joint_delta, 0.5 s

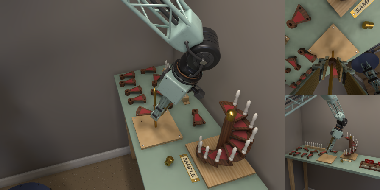R joints 12 61 74 17 64 31, 874 -89 105, -26 33 -91, -80 -60 1, 27. Torso joints 270. Base. Camera 697 -617 652, 17 76 -63, 96 -27 -7

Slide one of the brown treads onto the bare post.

R501537499509459483517 B500500500
